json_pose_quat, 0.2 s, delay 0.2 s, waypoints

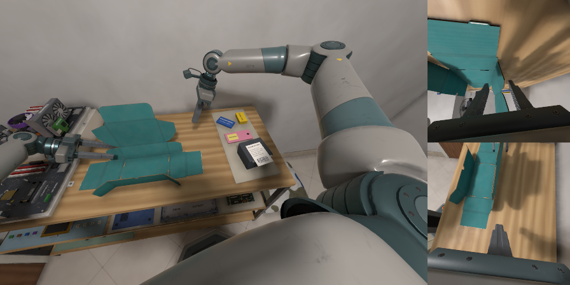R 625 -155 160, 2 37 -93, 97 -25 -8, 0. L 679 248 67, -9 -85 -53, 99 -5 -9, 56. Base. Head -24 50. Camera 126 -31 607, 58 -26 -77, -40 -92 0
{"right": {"position": [0.625, -0.155, 0.160], "rotation": [0.145, -0.781, -0.595, -0.124], "gripper": 0.000}, "left": {"position": [0.679, 0.248, 0.067], "rotation": [0.307, 0.617, 0.618, -0.378], "gripper": 0.056}, "base": [0.000, 0.000, 0.000], "head": [-0.415, 0.877]}

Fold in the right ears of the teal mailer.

{"right": {"position": [0.637, -0.108, 0.107], "rotation": [0.169, -0.765, -0.587, -0.206], "gripper": 0.001}, "left": {"position": [0.659, 0.183, 0.024], "rotation": [0.264, 0.680, 0.548, -0.409]}, "base": [0.000, 0.000, 0.001]}
